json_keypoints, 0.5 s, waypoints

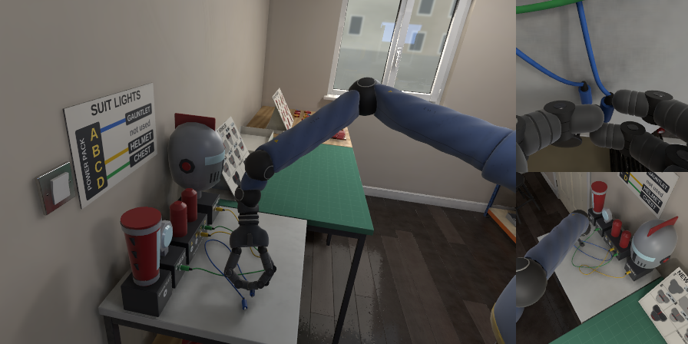R 730 -140 42, -25 49 -83, -93 -36 7, 0, tips 0 -10 158, 15 18 162, -15 0 157. Base. Camera 564 514 707, 23 -88 -41, -95 -29 8
{"arm": {"points": [760.0, -198.8, 142.0, 739.2, -136.3, 41.3, 720.6, -143.5, 42.6], "thumb": [0.0, -10.1, 158.1], "index": [15.2, 18.0, 162.1], "middle": [-15.2, 0.3, 157.4]}, "base": [0.0, 0.0, 0.000]}

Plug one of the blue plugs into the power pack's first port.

{"arm": {"points": [767.8, -214.0, 157.1, 759.7, -148.4, 56.4, 739.6, -151.9, 57.9], "thumb": [0.0, -1.6, 152.4], "index": [15.2, 5.5, 155.9], "middle": [-15.2, -2.6, 155.6]}, "base": [0.0, 0.0, -0.001]}
